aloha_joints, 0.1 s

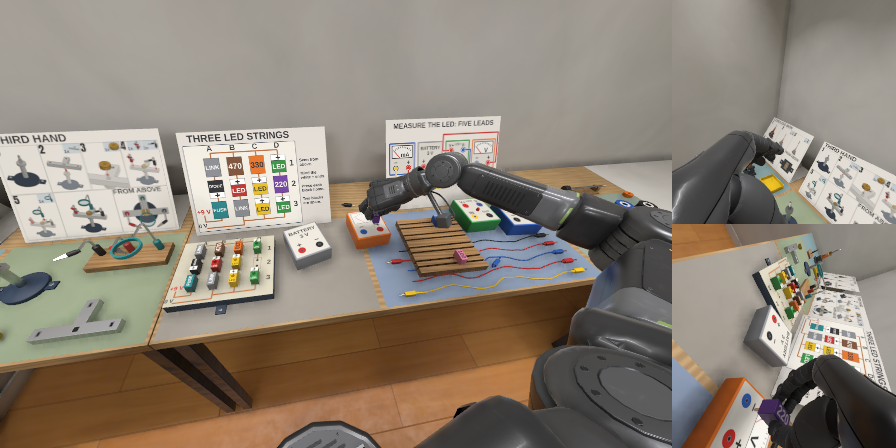R joints 66 78 -65 103 101 -46 -66, 502 -360 127, 46 -14 -87, 28 96 0, 13, tips 15 32 124, 24 60 125, 6 60 125, -10 42 57, -22 42 51. L joints 62 74 -11 134 49 -95 99, 434 368 441, 77 -22 -60, -50 -79 -35, 96, tips 15 12 123, 21 -106 124, 4 -106 125, -13 -107 122, -28 -104 102. Torso joints 265. Base. Head -25 40. Camera 99 -37 560, 65 -33 -69, -43 -90 3
[1.080, 1.299, -0.185, 2.340, 0.847, -1.657, 1.730, 1.00, 0.015, 0.012, 0.123, 0.021, -0.106, 0.124, 0.004, -0.106, 0.125, -0.013, -0.107, 0.122, -0.028, -0.104, 0.102, 1.158, 1.356, -1.136, 1.792, 1.757, -0.811, -1.160, 0.13, 0.015, 0.032, 0.124, 0.024, 0.060, 0.125, 0.006, 0.060, 0.125, -0.010, 0.042, 0.057, -0.022, 0.042, 0.051, 0.265, 0.000, 0.000, 0.000, -0.444, 0.699]

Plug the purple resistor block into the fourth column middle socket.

[1.079, 1.299, -0.184, 2.340, 0.847, -1.657, 1.730, 1.00, 0.015, 0.012, 0.123, 0.021, -0.106, 0.124, 0.004, -0.106, 0.125, -0.013, -0.107, 0.122, -0.028, -0.104, 0.102, 1.191, 1.225, -1.152, 1.880, 1.519, -0.820, -0.866, 0.00, 0.017, 0.053, 0.116, 0.022, 0.049, 0.121, 0.005, 0.050, 0.121, -0.011, 0.042, 0.057, -0.022, 0.041, 0.051, 0.265, 0.000, 0.000, 0.000, -0.442, 0.697]
